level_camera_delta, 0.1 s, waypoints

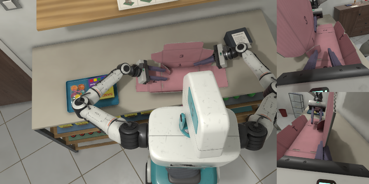R 240 1354 726, -88 48 -2, -3 -1 100, 2. L 51 1356 658, 83 54 11, 12 2 -99, 45. Base. Camera 2240, -7 92 38, 100 7 0

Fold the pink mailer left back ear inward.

R501502504500503500498 L519500527502489493500 B500500500
